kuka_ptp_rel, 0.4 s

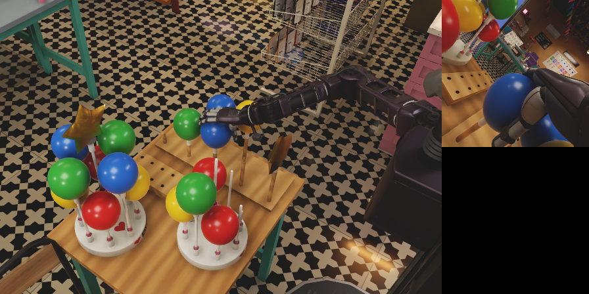R joints 74 37 -92 93 22 -42 64, 628 -63 212, 37 7 -93, 85 36 37, 81, tips 13 -22 96, 18 102 95, 3 104 96, -10 105 93, -24 100 76. Torso joints 696. Base. Camera 110 759 1204, 35 -58 -74, -83 -56 4

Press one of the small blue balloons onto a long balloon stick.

PTP_REL {A1 -0.16, A2 0.02, A3 0.03, A4 -0.14, A5 -0.13, A6 0.16, A7 0.00}
